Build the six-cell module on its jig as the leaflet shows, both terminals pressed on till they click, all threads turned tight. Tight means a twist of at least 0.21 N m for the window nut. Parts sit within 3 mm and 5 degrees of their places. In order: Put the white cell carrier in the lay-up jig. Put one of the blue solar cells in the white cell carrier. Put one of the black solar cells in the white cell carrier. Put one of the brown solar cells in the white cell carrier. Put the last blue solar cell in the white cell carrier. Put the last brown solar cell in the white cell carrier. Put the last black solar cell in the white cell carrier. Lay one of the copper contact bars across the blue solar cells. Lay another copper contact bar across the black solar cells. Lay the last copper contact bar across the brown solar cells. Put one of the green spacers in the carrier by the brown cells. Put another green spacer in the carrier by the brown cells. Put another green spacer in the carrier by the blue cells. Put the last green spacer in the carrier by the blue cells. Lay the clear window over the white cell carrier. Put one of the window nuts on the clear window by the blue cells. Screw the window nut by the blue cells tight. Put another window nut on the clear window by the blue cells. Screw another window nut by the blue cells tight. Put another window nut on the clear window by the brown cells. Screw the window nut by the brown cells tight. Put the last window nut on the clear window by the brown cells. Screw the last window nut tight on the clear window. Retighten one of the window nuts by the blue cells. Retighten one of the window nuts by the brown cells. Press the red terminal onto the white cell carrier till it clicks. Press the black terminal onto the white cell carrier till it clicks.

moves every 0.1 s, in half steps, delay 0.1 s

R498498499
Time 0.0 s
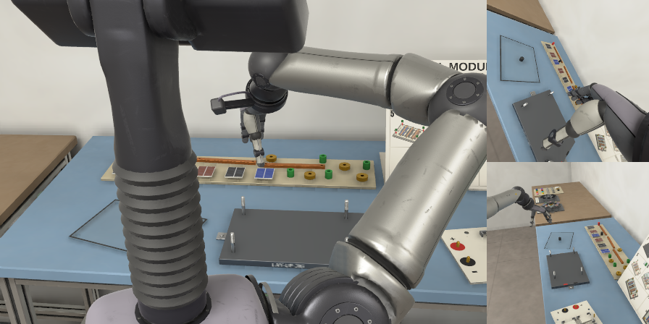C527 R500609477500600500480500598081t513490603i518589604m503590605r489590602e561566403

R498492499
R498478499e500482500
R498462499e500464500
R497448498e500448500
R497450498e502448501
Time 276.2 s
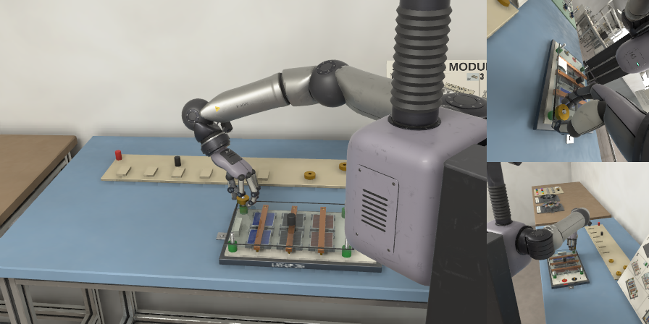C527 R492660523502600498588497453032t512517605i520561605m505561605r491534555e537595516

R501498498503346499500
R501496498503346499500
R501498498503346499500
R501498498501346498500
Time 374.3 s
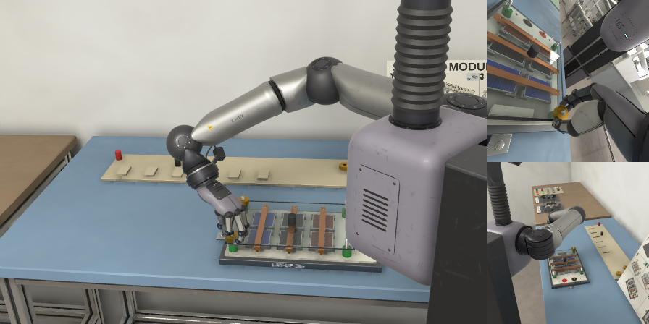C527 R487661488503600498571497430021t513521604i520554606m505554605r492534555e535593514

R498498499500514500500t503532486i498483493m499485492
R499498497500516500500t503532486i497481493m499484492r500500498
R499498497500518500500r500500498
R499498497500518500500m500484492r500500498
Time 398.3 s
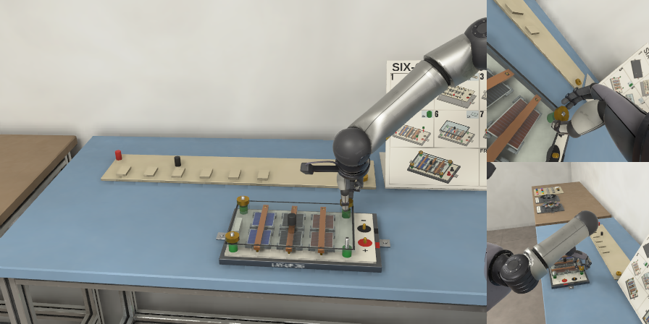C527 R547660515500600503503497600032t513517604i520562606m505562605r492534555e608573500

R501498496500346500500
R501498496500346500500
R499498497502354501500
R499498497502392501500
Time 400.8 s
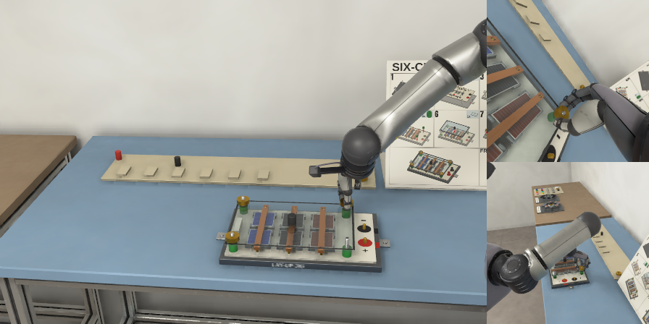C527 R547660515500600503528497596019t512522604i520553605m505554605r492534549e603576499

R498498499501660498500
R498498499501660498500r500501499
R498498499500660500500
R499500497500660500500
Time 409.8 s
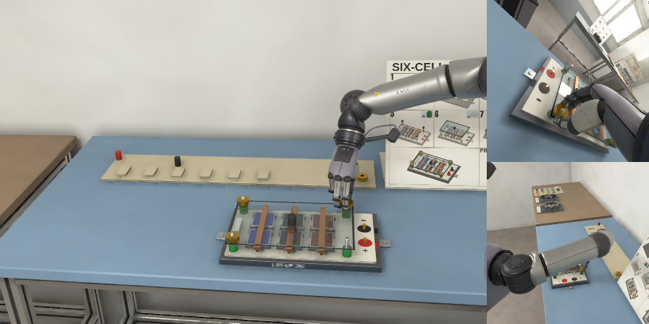C527 R547660515499600499437498422018t514524604i519557605m504553605r491536547e623589506

R501498496497568505500
hold
hold
Rt502519493m501492497
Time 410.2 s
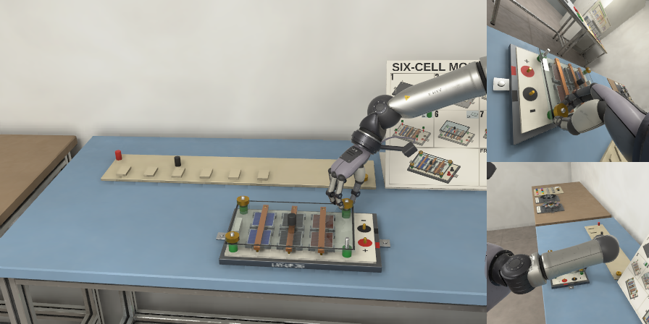C527 R547660515497600498412496452018t514524604i519557605m504553605r491536547e631588505

hold
Rt501515495i499492497m500494498
R501498496500492500500t501505499i500497499m499498499
R501498496501482498500t500499500i500501500m499501500
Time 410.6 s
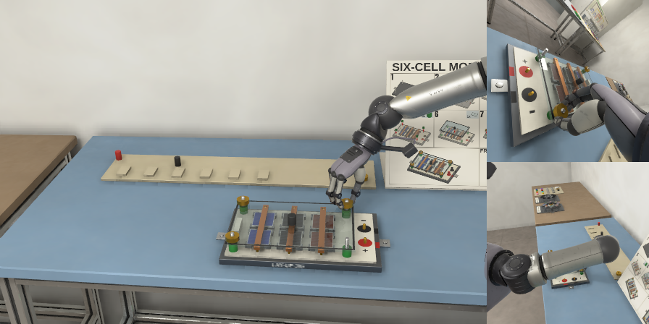C527 R547660515496600498412496453019t513523604i519557605m505553605r491536547e631588505

R499498497501458498500t500498500i500502500m500502500
R499498497501434498500t500497500i500503500m500503500
R499498497500402500500t500497500i500504500m500504500
R499500497500376500500t500497500
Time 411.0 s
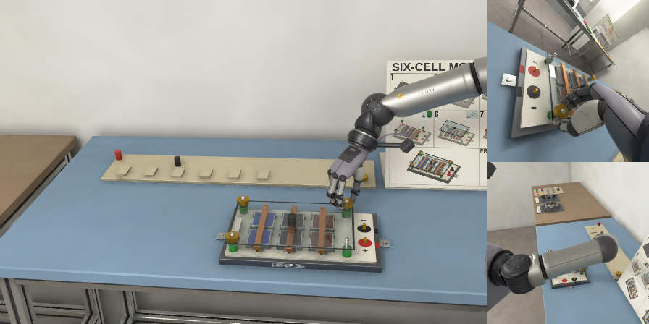C527 R547660515498600498430497429027t513520604i519560605m504557605r491536547e624590506

R497500498499358502500i500501500m500502499
R495498497499350502500i500499500m500503500r500499502
R496496495499346502500r500499504
R499496494500346500500m501502500r501498505
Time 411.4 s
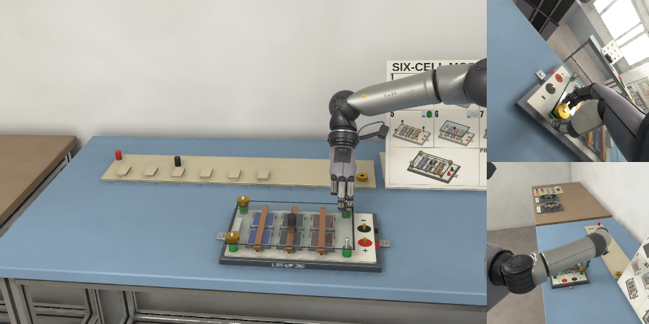C527 R547661515499600497500497400030t513518604i519561605m504560605r491535549e603596503

R501496496501346498500
R499496497501346498500m501500500r500499503
R499496497501346498500i501501500r500500503
R499496497501346498500
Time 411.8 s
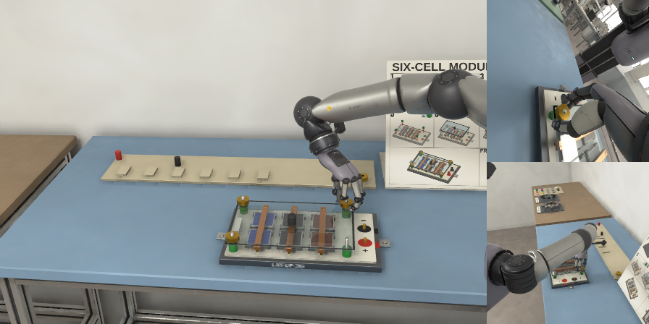C527 R547660515502600497580497440031t513518604i520561605m505561605r492534554e588596497

R499498497504346498500
R499496497503346499500
R499496497503346499500
R501496498501346498500
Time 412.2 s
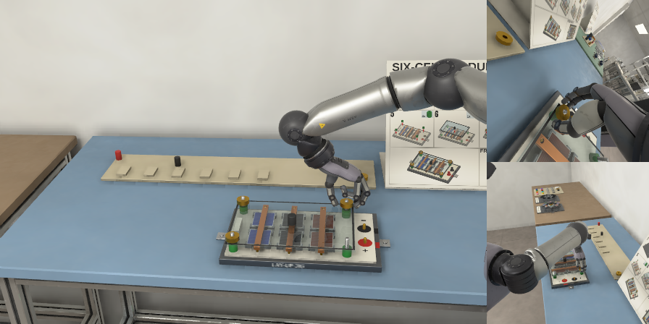C527 R547660515503600501598497519031t513518604i520562605m505561605r492534555e588589496

R501498498501346498500
R501498496500346500500
R501498496500346500500
R501498496500346500500
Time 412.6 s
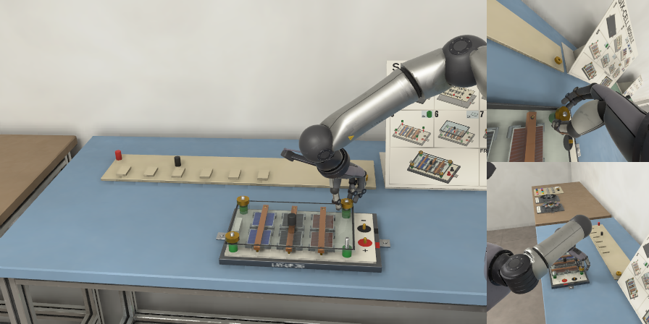C527 R547660515502600503561497579031t513518604i520562605m505561605r492534555e596579498

R501498496500348500500
R502498494500348500500t499500500
R502498494500348500500
R502498494500346500500
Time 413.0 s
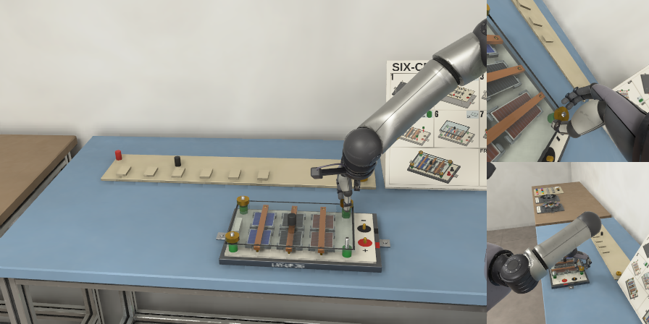C527 R547660515499600503483497598032t513517604i520562605m505561605r492534555e612573501

R501498496500346500500
R501498496502354501500
R501498498502392501500e551486494
hold
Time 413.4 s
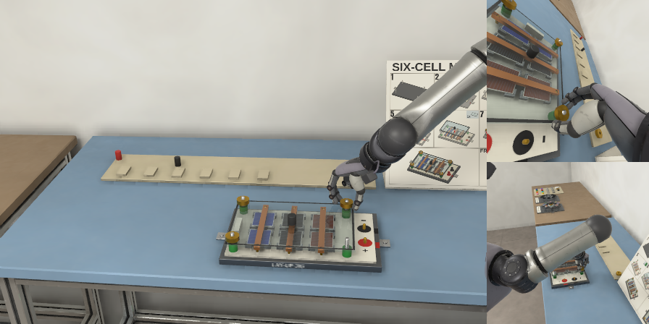C527 R547660514498600502419497558032t512517604i520562605m505561605r492534555e626571501

R499496502501474503500
hold
hold
hold
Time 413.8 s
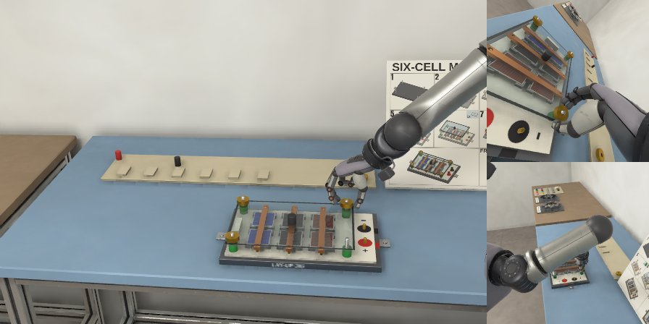C527 R547660515497600502412496548032t512517604i520562605m505561605r492534555e627570500

Rt500504500i500497500m500496500
Rt500505500i500496500
Ri500496500m500495500
R498500499500502500500t500499500i500496500m500495500
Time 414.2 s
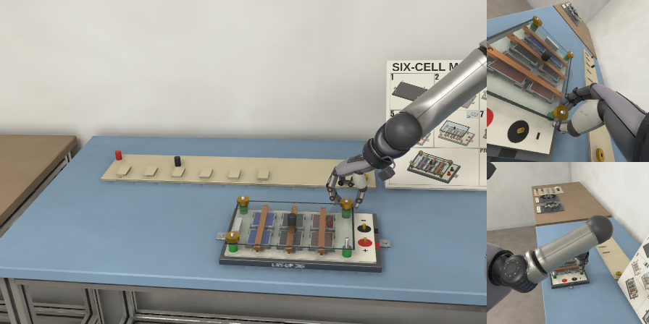C527 R547660515496600502412496548025t512520604i520558605m505557605r492534555e628570500

R498500499500504500500i500496500m500496500
R498500499500506500500i500496500m500495500
R499498497500516500500i500496500m500501500
R499498497500532500500i500495500m500501500
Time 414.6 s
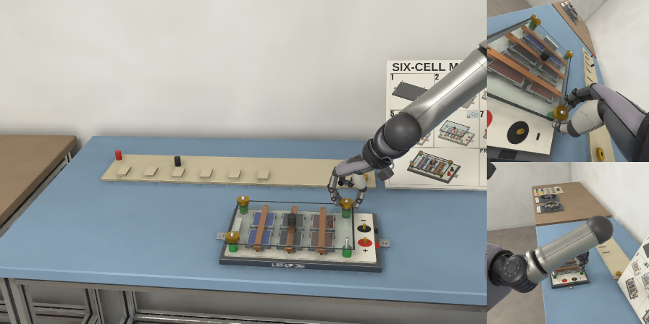C527 R547660515497600502415496552024t512518604i521554605m505554605r492534555e628571501

R499500497501570498500t501507499i499498499m500497499
R501500498499608497500t501513498i499496499m500493498r500500498
R501500498500638500500t502517496i498494498m499492497
R499498497502652501500t502518495i498492497m499492496r500500498
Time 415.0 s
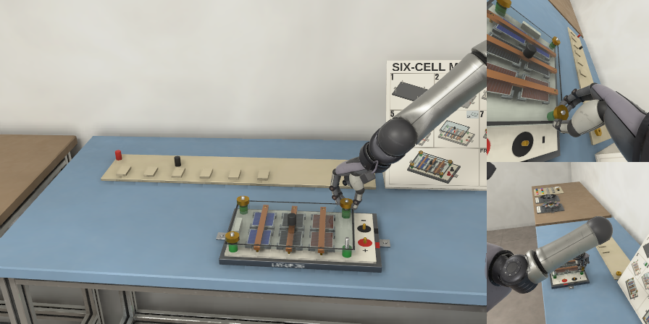C527 R547660515498600502446498584021t512520604i520553605m505553605r492534554e621573501

R499498497503658499500t503519495i498491497m499491497r500500498e379518489
R499498497501660498500t503520494i499490497m500491497r500500498
R498498496501660498500i499491497r500500498
R498498496501660498500t503521493r500500498
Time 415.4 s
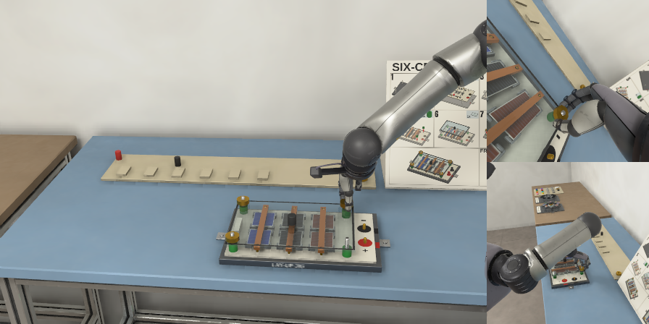C527 R547660515500600503528497596019t511520604i520552605m505551605r492534551e603576500

R498498496501660498500
R498498496500660500500r500500498
R497498498500660500500
R497498498500660500500
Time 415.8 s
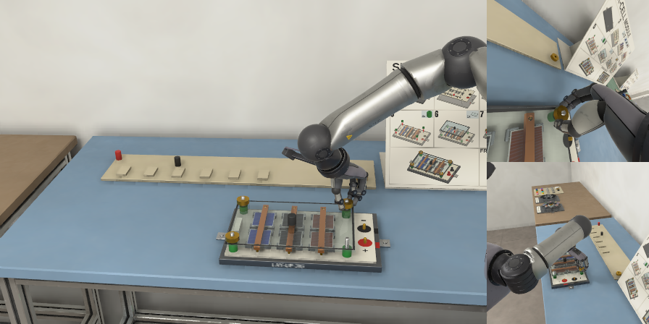C527 R547660515503600501591497541019t510521604i520552605m505552605r492534549e591584497

R497498498500660500500t505520494m500491495r500501498
R497498498500660500500
R497500501499660502500
R497498501499660502500
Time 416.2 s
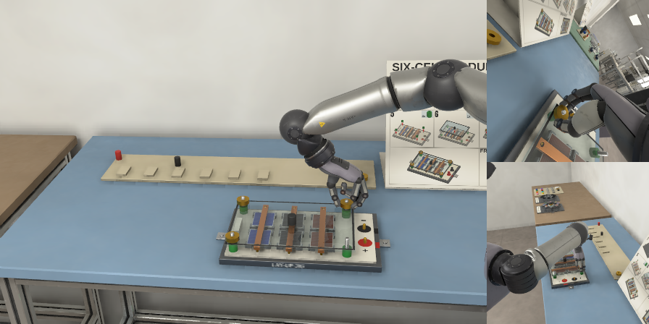C527 R547660514503600499591497458019t511521604i520553605m506553605r492535547e587593496

R499498502499662502500
R499498502500662500500
R499498502500662500500
R501498503500662500500
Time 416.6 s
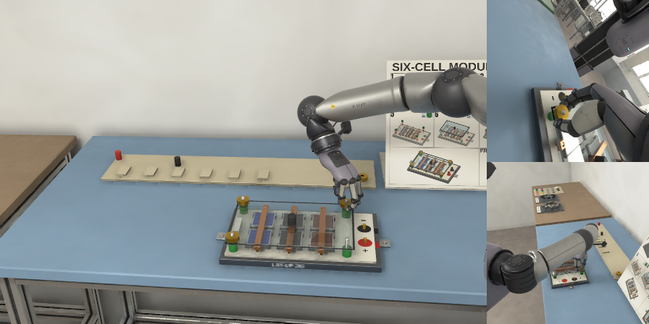C527 R547661514501600497528497404019t512521604i520553605m506552605r492535547e597596501

R501498503499662502500
R501498503499664502500
R501498503499664502500
R502498501498656503500
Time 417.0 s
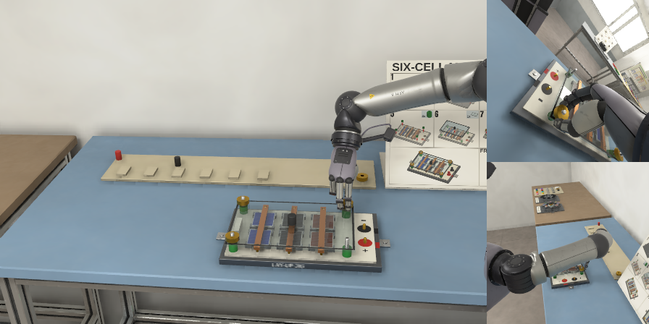C527 R547661514500600498446498416019t511521604i520553605m506553605r492535547e619592506

R500496500499614504500
R501496498498568506500
Rt505519494m499490496r500501500
hold
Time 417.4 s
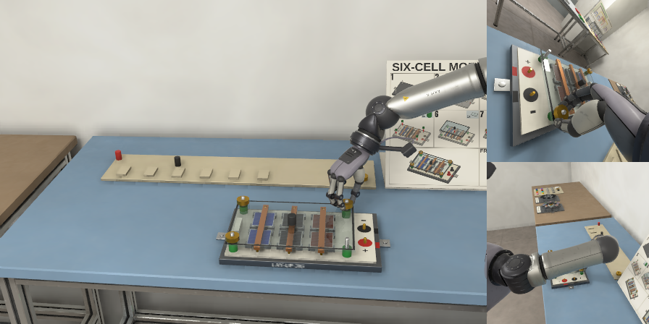C527 R547661515497600498412496452019t511521604i520553605m506553605r492536547e630588505

hold
hold
R501498498502492501500t503515496i499492497m499493497
R501498498502482501500t501505499i500497499m500497499
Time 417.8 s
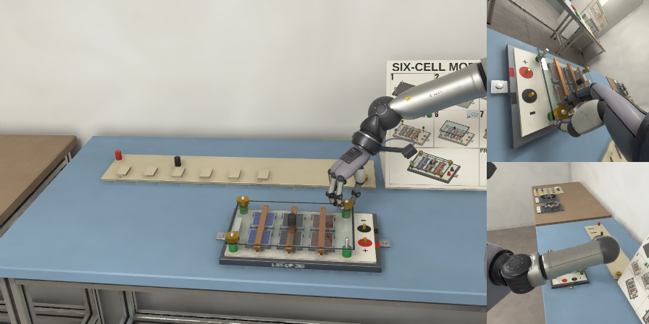C527 R547661515497600498412496453020t512521604i520554605m505553605r492536547e631588505

R501498498502458501500t500499500i500501500m500501500
R500498500502434501500t500498500i500502500m501502500
R500498500502400501500t500497500i500503500m500503500
R500498500502374501500t500496500i500504500m500504500
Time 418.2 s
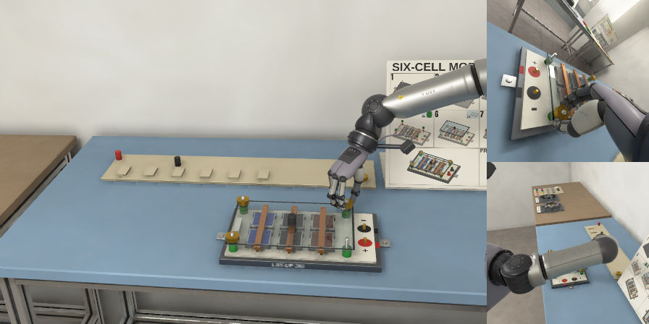C527 R547661515498600498436497423026t512518604i521558605m505556605r492536547e625591506

R498498499500356500500t500497500i499505500m500506500r500499504
R498498496500348500500t500499500i499504500m500506500
R498498496500344500500i499502500m500503500r500499504
R499496494500344500500r500499504
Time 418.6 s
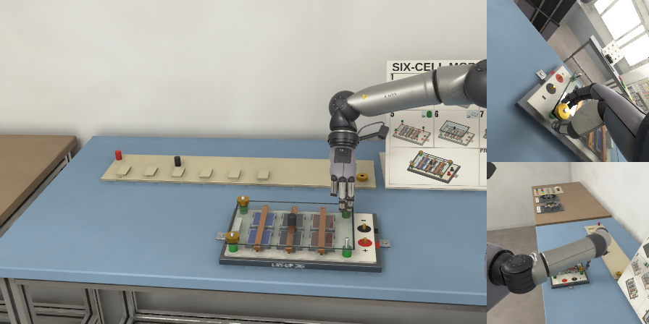C527 R547661515499600497501497400033t512516604i520562605m505562605r492535551e603596503

R499496494501344498500m500499500r500499504
R501496496501344498500r500499503
R499496497501342498500
R498496499501342498500t500501500
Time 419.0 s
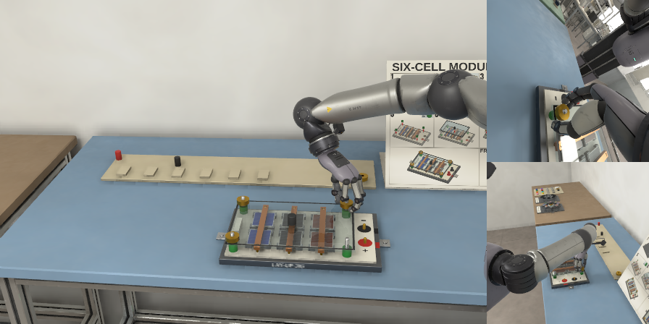C527 R547661515501600497575497434034t515515604i520562605m505561605r492534555e589596497

R498496496501342498500t497502500
R496496492501342498500t493503500
R497496491501340498500t491502501
R497496486500340500500t484501500
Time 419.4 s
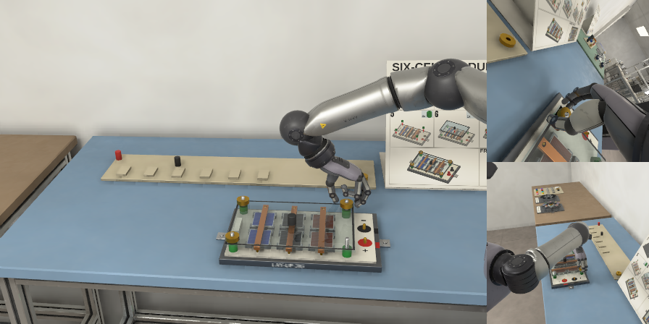C527 R547661517503600500599497510029t527520604i520562605m505561605r492534555e588589496

R499498484500340500500t480498501
R502498494502342501500t490498499
R503500499500342500500t500498500
R501500498500342500500t504499500
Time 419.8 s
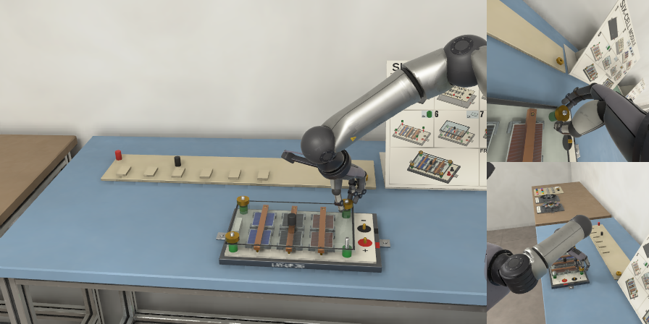C527 R547661515502600503557497582031t508518604i519562605m505561605r492534555e597579498

R502498494500342500500t505499500
R502498494500344500500t503500500
R502498494500344500500e625486516
R502498494500352500500
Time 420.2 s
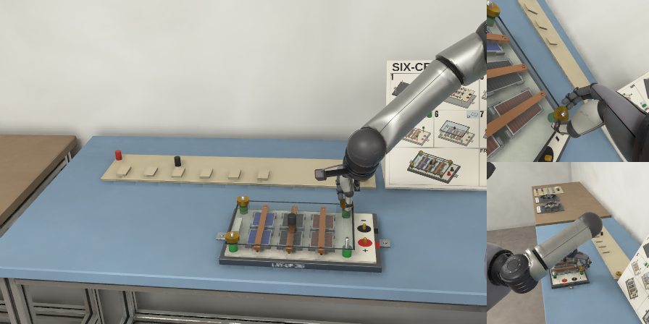C527 R547660515499600503466497594032t513517604i519562605m505561605r492534555e614573501

R501498496502390501500t499500500
R501498496502436501500
hold
hold
